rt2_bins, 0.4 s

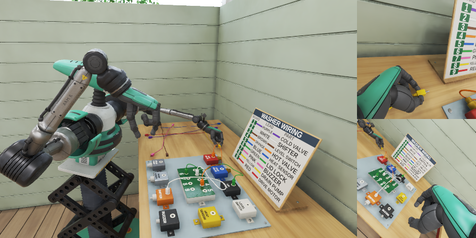R 421 -390 378, 1 1 -100, 85 52 1, 15, tips 15 26 125, 15 68 125, 7 44 74, -10 40 66, -22 39 59. L 667 290 34, 23 -67 -70, -95 -32 0, 3, tips 16 -32 124, 16 -57 125, 6 -44 67, -10 -40 60, -21 -40 54. Base. Camera 593 -904 594, -14 94 -32, 99 15 0

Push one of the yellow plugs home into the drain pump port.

0 128 128 128 128 128 128 214 128 128 128 128 128 128 128 128 128 128 128 128 128 128 128 121 159 176 118 125 138 254 128 128 128 128 128 128 128 128 127 128 127 127 127 126 126 128 128 128
